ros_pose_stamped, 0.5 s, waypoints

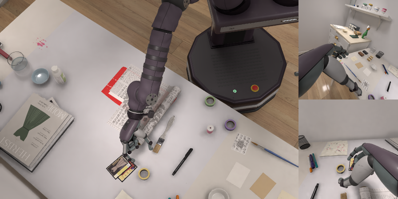R 705 -625 847, 57 28 -77, 47 -88 3, 44, tips 15 1 140, 15 84 140, 7 35 80, -9 32 71, -22 32 63. L 603 15 1021, 35 -73 -58, -91 -42 -1, 114, tips 15 24 137, 21 -109 141, 4 -109 141, -13 -110 136, -28 -111 118. Camera 1136 -549 2209, -44 -1 -90, 12 99 -7
right_pose: {position: {x: 0.7054, y: -0.6251, z: 0.8470}, orientation: {x: -0.912, y: -0.235, z: -0.329, w: 0.069}}
right_gripper: {position: 0.0435}
right_thumb: {thumb_x: 0.0154, thumb_y: 0.0008, thumb_z: 0.1397}
right_index: {index_x: 0.0148, index_y: 0.0836, index_z: 0.1404}
right_middle: {middle_x: 0.0066, middle_y: 0.0350, middle_z: 0.0802}
right_ring: {ring_x: -0.0091, ring_y: 0.0317, ring_z: 0.0705}
right_little: {little_x: -0.0223, little_y: 0.0318, little_z: 0.0629}
left_pose: {position: {x: 0.6029, y: 0.0154, z: 1.0211}, orientation: {x: 0.749, y: -0.481, z: 0.386, w: 0.242}}
left_gripper: {position: 0.1142}
left_thumb: {thumb_x: 0.0150, thumb_y: 0.0244, thumb_z: 0.1374}
left_index: {index_x: 0.0211, index_y: -0.1093, index_z: 0.1406}
left_middle: {middle_x: 0.0040, middle_y: -0.1093, middle_z: 0.1405}
left_ring: {ring_x: -0.0126, ring_y: -0.1100, ring_z: 0.1359}
left_little: {little_x: -0.0280, little_y: -0.1111, little_z: 0.1181}

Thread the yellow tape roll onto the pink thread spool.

right_pose: {position: {x: 0.7317, y: -0.6403, z: 0.8181}, orientation: {x: -0.909, y: -0.224, z: -0.341, w: 0.084}}
right_gripper: {position: 0.0433}
right_thumb: {thumb_x: 0.0153, thumb_y: 0.0006, thumb_z: 0.1397}
right_index: {index_x: 0.0155, index_y: 0.0834, index_z: 0.1403}
right_middle: {middle_x: 0.0066, middle_y: 0.0350, middle_z: 0.0803}
right_ring: {ring_x: -0.0091, ring_y: 0.0317, ring_z: 0.0706}
right_little: {little_x: -0.0222, little_y: 0.0318, little_z: 0.0630}
left_pose: {position: {x: 0.6028, y: 0.0158, z: 1.0211}, orientation: {x: 0.748, y: -0.481, z: 0.386, w: 0.243}}
